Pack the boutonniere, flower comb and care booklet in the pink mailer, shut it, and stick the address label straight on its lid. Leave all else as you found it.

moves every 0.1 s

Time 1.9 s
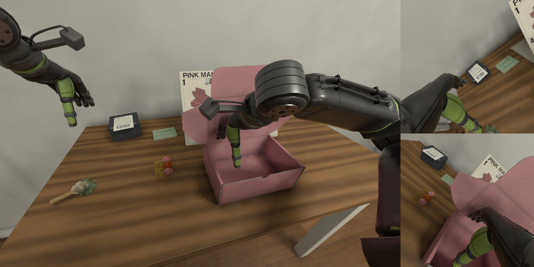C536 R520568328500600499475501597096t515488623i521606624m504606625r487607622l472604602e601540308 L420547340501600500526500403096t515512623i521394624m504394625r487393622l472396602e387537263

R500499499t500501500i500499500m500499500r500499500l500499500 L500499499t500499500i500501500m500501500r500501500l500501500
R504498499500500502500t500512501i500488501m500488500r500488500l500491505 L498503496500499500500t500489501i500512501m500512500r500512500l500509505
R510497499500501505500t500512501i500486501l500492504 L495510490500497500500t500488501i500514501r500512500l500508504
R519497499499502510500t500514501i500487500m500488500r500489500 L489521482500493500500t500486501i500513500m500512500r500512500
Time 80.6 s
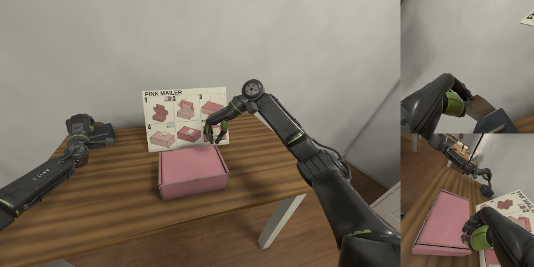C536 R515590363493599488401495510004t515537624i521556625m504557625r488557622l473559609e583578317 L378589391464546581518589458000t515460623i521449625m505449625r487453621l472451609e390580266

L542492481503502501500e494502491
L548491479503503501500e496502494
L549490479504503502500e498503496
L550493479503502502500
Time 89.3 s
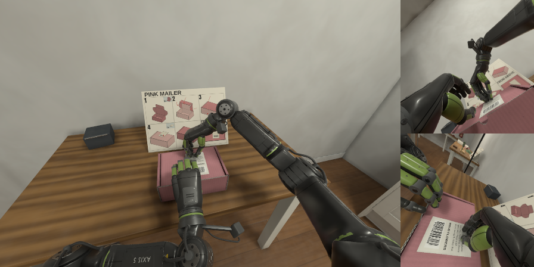C536 R493604359493599489401494510004t515537624i521556625m504556624r488557622l473559609e571586318 L490595330483545588505589455031t515476624i521431625m504431625r488430622l473428609e425612270

R498501498t501512496i500495498m500498499 L443494504500502499500e442484483
R516500502t501509497i500495499 L444493504e443481478
R529500504t499494502i500502501m500503502 L445494504501501499500e445478473
R533500502 L447494504501501499500e449475469
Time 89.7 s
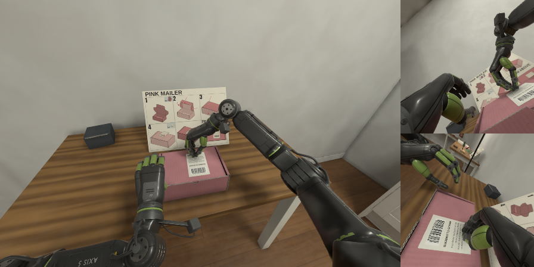C536 R498604359493599489401494510000t515543622i521555625m504554624r488557622l473559609e575586317 L466593332486546588505589455030t515476624i521430625m504431625r488430622l473428609e401604261

R527501493m500503502 L454495504501501499500e459477471
R518502483500500499500 L465496503500501499500
R504502479m500501501 L479497501
R490502480 L492498500
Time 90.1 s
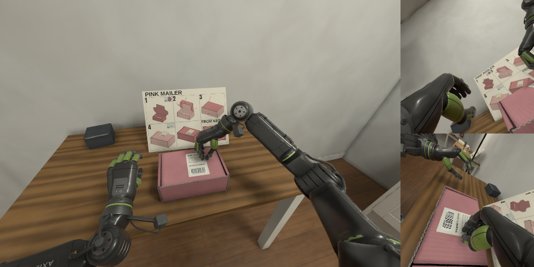C536 R505604354493599489401494510003t515538624i521556625m504556625r488557622l473559609e583587313 L451592333488546588506589455030t515476624i521430625m504431625r488430622l473428609e387596250

R477501484m500502502
R469501488
R470501487m500504502
R478501483
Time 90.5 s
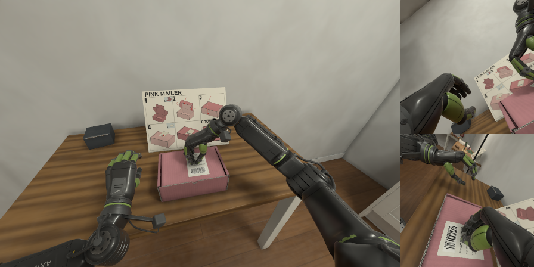C536 R495605349494599489401495510002t515538624i521556625m504554624r488557622l473559609e577589315 L450592333488546588506589455030t515476624i521430625m504431625r488430622l473428609e387596250

R492501479m499506503
R507501478
R521502486e523500491
R530502497
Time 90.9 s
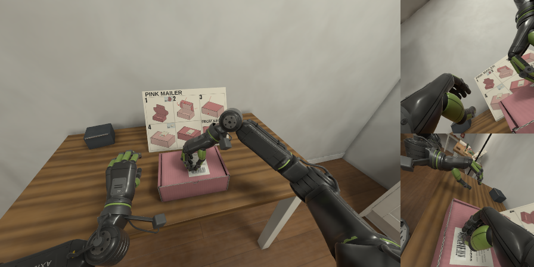C536 R496604342493599489401494510005t515538624i521556625m503559627r488557622l473559609e582590313 L450592333488546588506589455030t515476624i521430625m504431625r488430622l473428609e387596250

R534500504
R535497505m501499500
R535488504m501498499
R534478502m500497499
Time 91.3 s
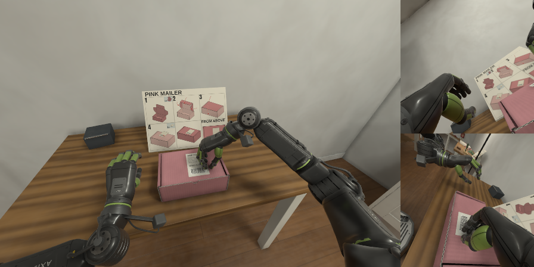C536 R509604343493599489401495510005t515538624i521556625m504559627r488557622l473559609e592588309 L450592333488546588506589454030t515476624i521430625m504431625r488430622l473428609e387596250

R537472499
R542472497m500498499
R544473497
R542475498500500499500
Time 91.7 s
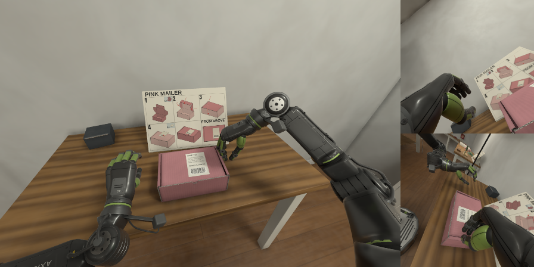C536 R528591344493599489401494510004t515538624i521556625m504556626r488557622l473559609e602581304 L450592333488546588506589455030t515476624i521430625m504431625r488430622l473428609e387596250

R533480498
R522487498
R511493499
R503497499
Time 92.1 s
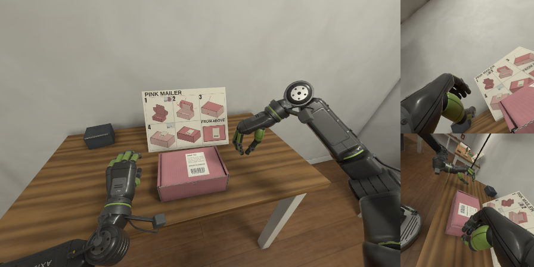C536 R539585344493599489401495510004t515538624i521556625m504556625r488557622l473559609e607578301 L450592333488546588506589455030t515476624i521430625m504431625r488430622l473428609e387596250

hold
hold
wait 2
R498499499
hold
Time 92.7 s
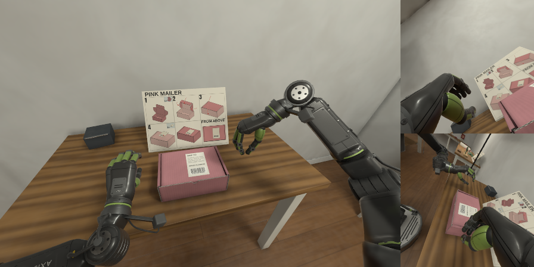C536 R539585343494599488401495510004t515538624i521556625m504556625r488557622l473559609e607578302 L450592333488546588506589455030t515476624i521430625m504431625r488430622l473428609e387596250

hold
hold
R501498498t500488500i500512500m500512500r500512500l500510500
R504497498t500484500i500516500m500515500l500511500
R506496498m500513500
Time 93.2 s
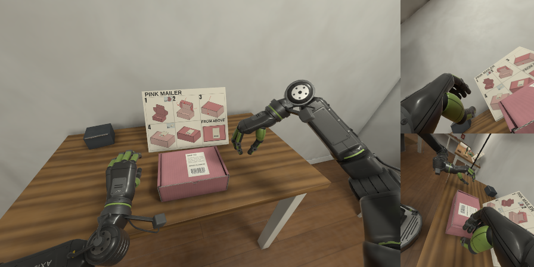C536 R539584343494599488401495510022t515528624i521566625m504566625r488566622l473567610e607577301 L450592333488546588506589455030t515476624i521430625m504431625r488430622l473428609e387596250

R508495498m500507500r500507500l500508500
R509494499
R510494499m500501500
R509494498
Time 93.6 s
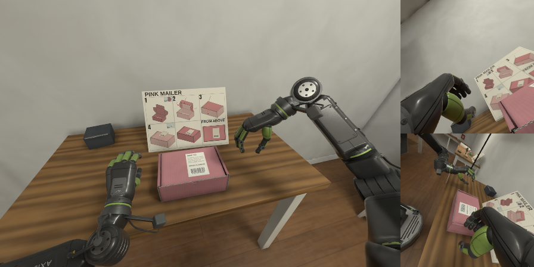C536 R543583343494599488401495510036t515522624i521572625m504573625r488573622l473574610e609576300 L450592333488546588506589455030t515476624i521430625m504431625r488430622l473428609e387596250

R509494498
R509494498
R509494499
R507495499
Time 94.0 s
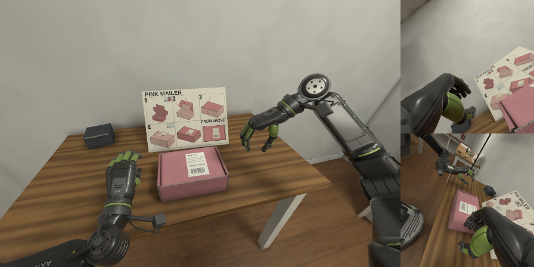C536 R548581343493599488401495510036t515521624i521572625m504572625r488573622l473574610e610575299 L450592333488546588506589455030t515476624i521430625m504431625r488430622l473428609e387596250

R504497499
R502498499
hold
hold
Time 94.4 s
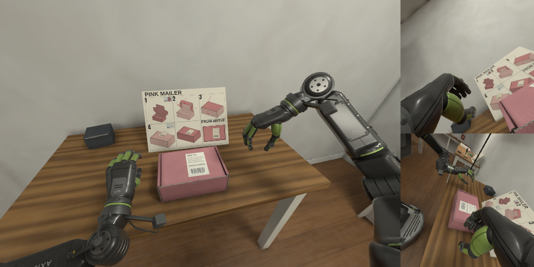C536 R549580343493599488401495510036t515521624i521572625m504572625r488573622l473574610e611574298 L450592333488546588506589455030t515476624i521430625m504431625r488430622l473428609e387596250

hold
R499499498
hold
hold
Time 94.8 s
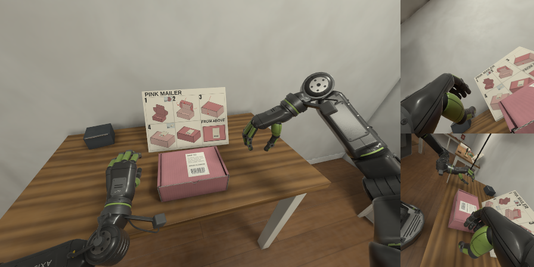C536 R549580343494599488401495510036t515521624i521572625m504572625r488573622l473574610e611574298 L450592333488546588506589455030t515476624i521430625m504431625r488430622l473428609e387596250

hold
hold
hold
hold
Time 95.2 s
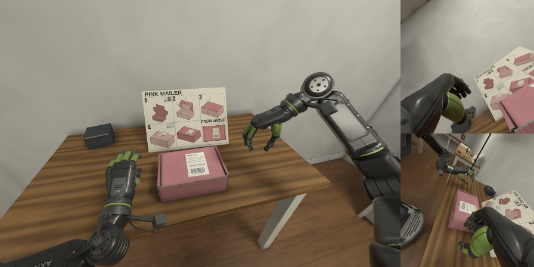C536 R549580343494599488401495510036t515521624i521572625m504572625r488573622l473574610e611574298 L450592333488546588506589455030t515476624i521430625m504431625r488430622l473428609e387596250

done
